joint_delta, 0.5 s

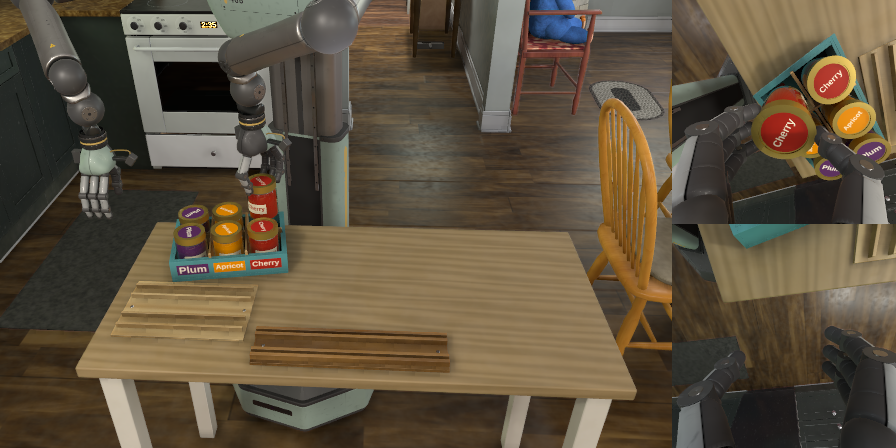R joints 80 53 -111 107 -63 -14 127, 443 -286 938, 1 0 -100, 97 25 1, 91, tips 0 -55 145, 23 54 146, 0 53 147, -23 54 147. L joints 87 13 -118 125 -68 -15 5, 300 53 978, -4 2 -100, 97 -23 -4, 64, tips 0 41 145, 23 -34 146, 0 -41 147, -23 -34 146. Torso joints 913. Base. Camera 1441 691 1703, -78 -31 -55, -36 93 -2

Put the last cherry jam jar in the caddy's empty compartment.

R500500500500500500500501t500500500i500500500m500500500r500500500 L448490468442530458452486t500463488i500519495m500525496r500520495 B500500500
